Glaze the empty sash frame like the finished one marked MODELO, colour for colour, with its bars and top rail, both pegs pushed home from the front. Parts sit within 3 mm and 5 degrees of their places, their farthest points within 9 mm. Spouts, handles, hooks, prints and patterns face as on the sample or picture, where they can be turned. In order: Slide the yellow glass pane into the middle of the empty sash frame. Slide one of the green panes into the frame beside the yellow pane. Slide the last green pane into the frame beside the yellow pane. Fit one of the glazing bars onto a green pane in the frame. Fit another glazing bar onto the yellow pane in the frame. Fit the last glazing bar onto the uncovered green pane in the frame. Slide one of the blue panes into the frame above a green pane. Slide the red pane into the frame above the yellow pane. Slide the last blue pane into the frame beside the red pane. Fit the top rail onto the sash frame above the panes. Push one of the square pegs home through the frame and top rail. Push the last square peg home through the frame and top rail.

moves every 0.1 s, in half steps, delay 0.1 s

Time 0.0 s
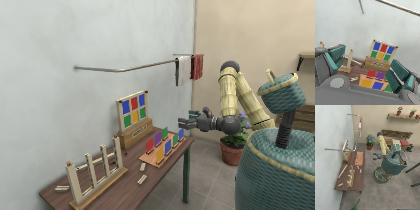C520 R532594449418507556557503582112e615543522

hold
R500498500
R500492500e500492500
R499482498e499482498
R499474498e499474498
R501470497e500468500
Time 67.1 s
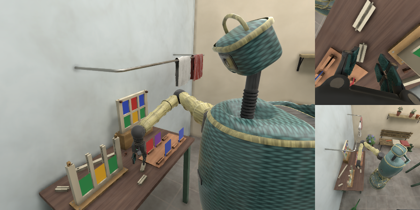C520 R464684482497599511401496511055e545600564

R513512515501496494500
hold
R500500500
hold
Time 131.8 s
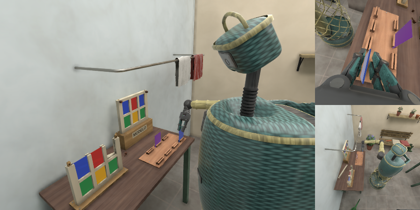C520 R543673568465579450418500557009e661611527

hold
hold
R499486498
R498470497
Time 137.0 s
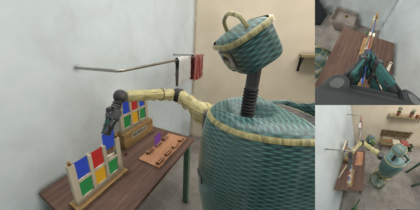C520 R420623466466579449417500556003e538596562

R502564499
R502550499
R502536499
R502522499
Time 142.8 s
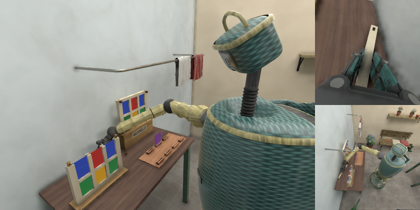C520 R378693501446573459440500580025e521616555

R509432467511498505500
R514418454516498506500
R516412445517498507500
R516412443517496507500
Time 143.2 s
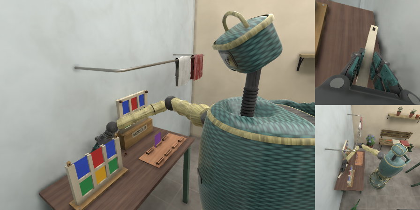C520 R381678494443575465439490579025e523610557

R515412444516496506500
R515412444512494504500
R514412442508494502500e488484496
R512412443503492498500e485486496
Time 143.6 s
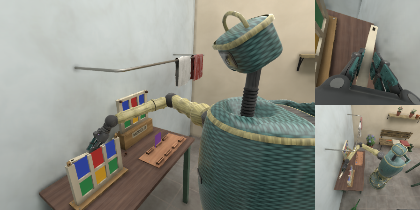C520 R385658482441575472437479575025e523604558

R512412443498490497500e484488494
R512412443494488495500
R514414442491486494500
R517416437489486495500
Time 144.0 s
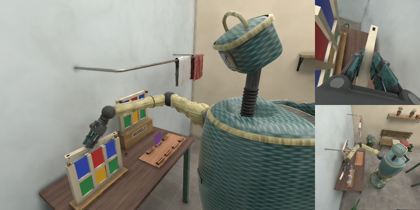C520 R388639470445577466431482570025e520601556

R522420434488486494500
R530428428488484494500
R538442425488484494500
R545464425487486492500e487498495
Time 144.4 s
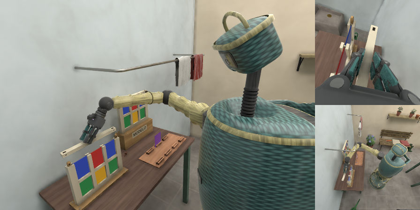C520 R394623455453575454423491563025e515597555

R548484433487486492500e494506499
R536498453489490495500e500506500
R524504471493494497500e503506501
R513504486
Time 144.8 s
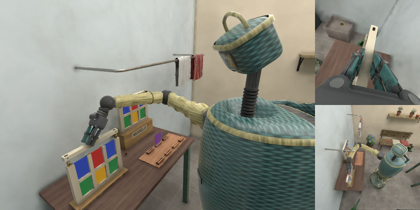C520 R403620443461573445418499557025e514597554

hold
hold
R500502500501500497500
R500506500
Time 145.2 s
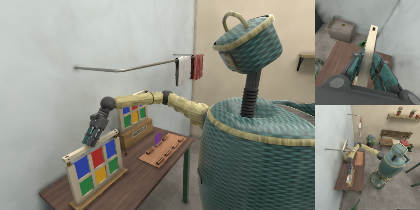C520 R404620442462573444417500556025e514597554

R500508500
R500508500
R500508500
R502510499
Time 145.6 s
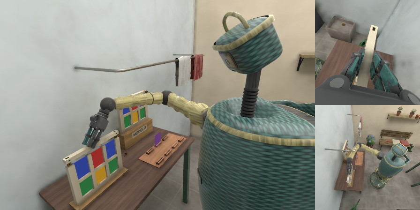C520 R403622442462574444417501556025e514598554

R502508499
R502506499
hold
hold
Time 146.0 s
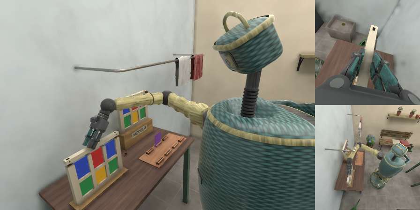C520 R404624442462574444417501556025e514598554

R499502498
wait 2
R499506498
R499512498
R502518499
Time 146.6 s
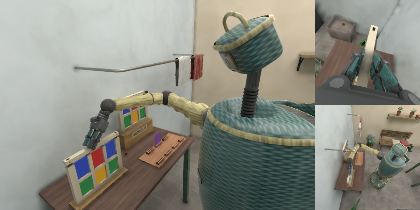C520 R404624442462574444417501556025e514598554

R502520499
R502518499
R501514497
hold
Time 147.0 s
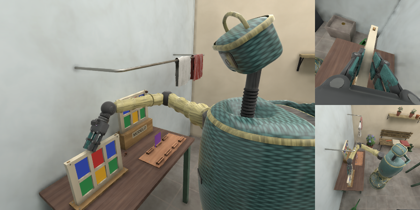C520 R404628442462574444417500556025e515599554

R499510498
hold
hold
R499510498502500499522
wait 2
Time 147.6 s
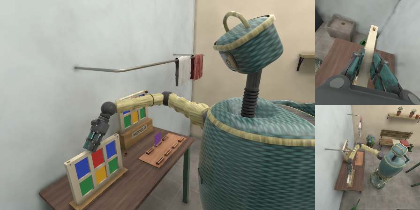C520 R404629442462574444417500556035e514599554

R502498499
R504490499
R505482504
R509466516
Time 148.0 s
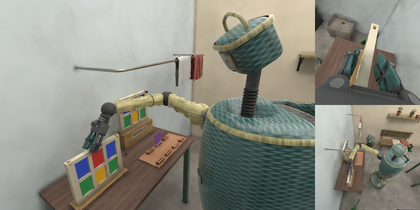C520 R404628442462574444417500556047e515599554

R517448527501500502500
R521442548509500506500
R522450575520502511500
R521468590527502515491
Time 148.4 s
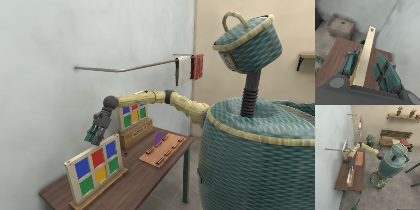C520 R407618451460575448418495556047e524595558

R520486596530500516500e561498521
R515504596532500514500e562504520
R513520596532502514500e560504517
R511532594533500513500
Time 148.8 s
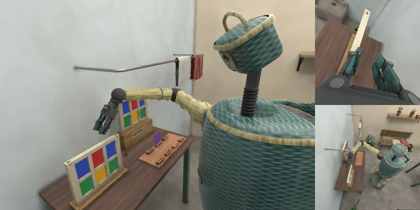C520 R411616472450579466420472553038e537595562

R512544591535500512500
R511554587535500508500
R512558584534498503500
R512564581533498499500
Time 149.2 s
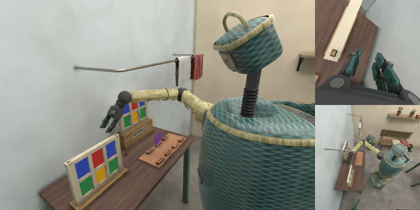C520 R413625490443581484423455545038e546595564

R515568577531498496500
R514574570529496490500
R515580565526494482500
R518582558522494475500
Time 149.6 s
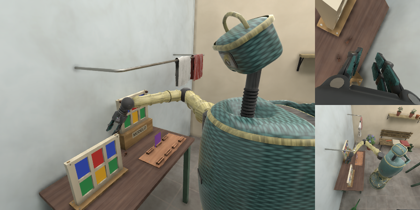C520 R416640508446584502420448532038e552597565

R522586550520494472500
R524586542516496470500
R524584532513496467500
R525584526513496467500
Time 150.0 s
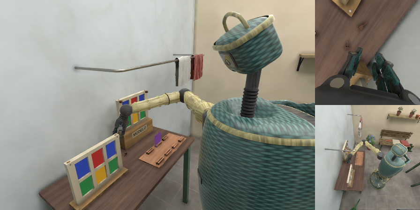C520 R420659520464592512410462521038e549598565

R527584525513496467500e462518490
R526578521512496468500e460522491
R526572516510496469500
R520556511509498477500
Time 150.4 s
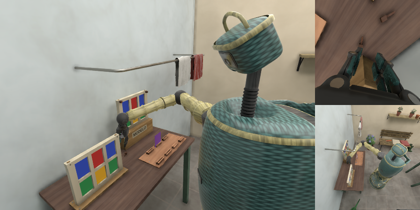C520 R426678526487597520402484515038e541602563

R515536507506498484500
R508518502
R503504501501500497500
hold
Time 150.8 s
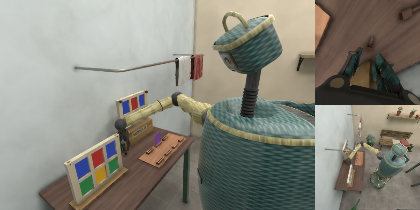C520 R429687528499597524401496513038e536604562

hold
hold
R501508502
R501520504501498502500
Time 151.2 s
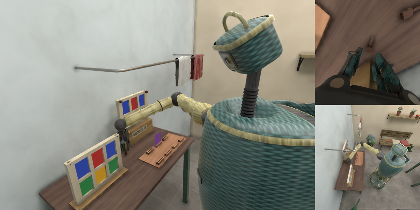C520 R429687528500597524401497513038e536604562

R500530507
R501534509
R501530509
R502524506
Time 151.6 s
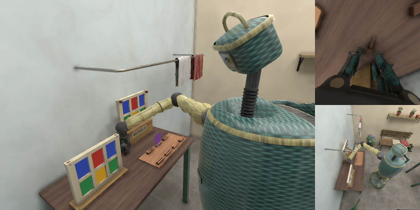C520 R429694530499597524401496512038e536605562

R502512503
hold
hold
R501498497500500500461
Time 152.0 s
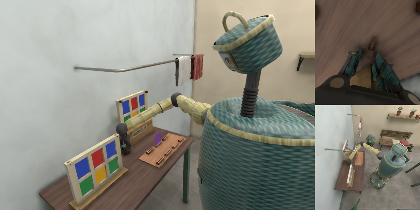C520 R429697531499597524401496512038e535605562

hold
hold
hold
hold
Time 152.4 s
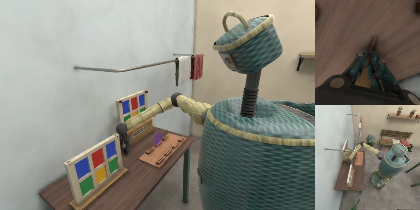C520 R429697530499597524401496512014e535605562

hold
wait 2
R500486500
R501472497500502500500
R510454483497510502500
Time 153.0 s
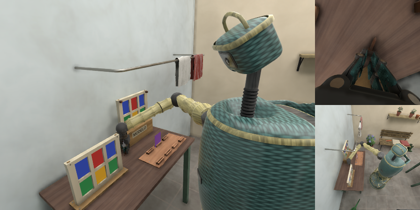C520 R429695531499597524401496513014e536605562

R520442469493522505500
R524434461492530506500
R528438459491534504500
R530442460489536505500
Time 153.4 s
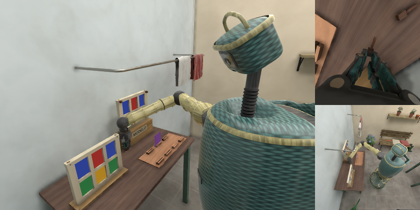C520 R433682524499598520405493530014e540602563

R533448463488536504500
R534450465489534502500
R536456468491534501500
R536460471491536501500
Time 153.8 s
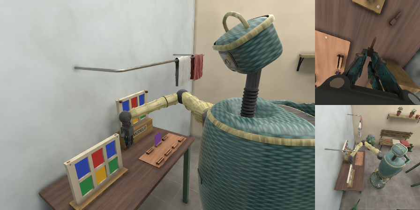C520 R441671516501599512416494554014e546599564

R536462471490536500500
R534464469490536500500
R531464467492536498500
R527464462493536497500
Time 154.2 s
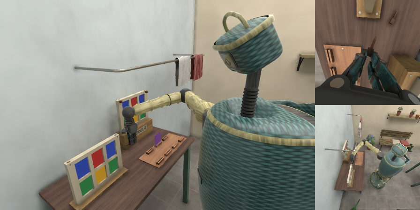C520 R449662509503600504437499577014e553598565

R525466459492536496500
R523466455494536495500
R520466455495536496500
R518468451495536496500
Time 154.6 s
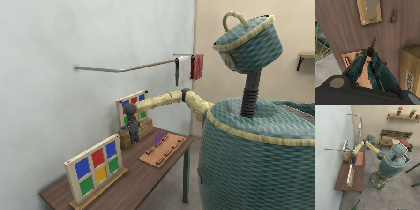C520 R454655501506600499457504590014e553597565

R514466449495536493500
R508466448495536493500
R504468449495536493500
R501468448495536493500
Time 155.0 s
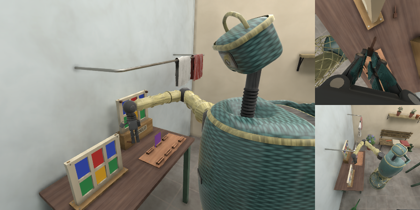C520 R457648490508599493484508598014e550596565

R496466449498536494500e461502496
R490468454500536493500e454504493
R483470458500534490500e450500491
R478470462500534490500e448496488
